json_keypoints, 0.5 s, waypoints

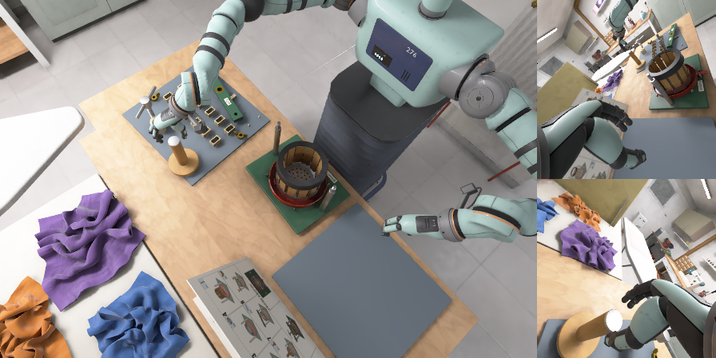R 691 -238 176, 0 0 -100, 84 -54 -1, 50, tips 13 8 105, 20 70 106, 5 71 105. L 435 335 241, 1 -1 -100, -72 69 -1, 40, tips 13 -13 104, 20 -66 105, 5 -66 105. Base. Camera 800 266 952, -28 -28 -92, -77 64 4
{"right": {"points": [691.6, -238.3, 296.2, 661.5, -219.0, 176.5, 720.6, -256.8, 176.0], "thumb": [12.7, 7.8, 104.6], "index": [19.9, 70.4, 105.5], "middle": [5.0, 70.8, 105.0]}, "left": {"points": [433.8, 335.7, 361.1, 412.8, 355.7, 240.8, 456.3, 314.1, 241.4], "thumb": [12.5, -13.0, 104.3], "index": [20.2, -65.9, 105.2], "middle": [5.3, -65.6, 105.3]}, "base": [0.0, 0.0, 0.000]}

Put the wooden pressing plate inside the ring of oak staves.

{"right": {"points": [690.3, -238.7, 272.2, 665.3, -223.2, 152.2, 715.4, -255.2, 152.3], "thumb": [12.6, 13.8, 104.6], "index": [19.9, 65.4, 105.5], "middle": [5.0, 65.8, 105.0]}, "left": {"points": [434.0, 336.1, 360.8, 413.0, 356.2, 240.6, 456.5, 314.5, 241.1], "thumb": [12.6, -12.5, 104.3], "index": [20.2, -66.0, 105.2], "middle": [5.3, -65.7, 105.3]}, "base": [0.0, 0.2, 0.000]}
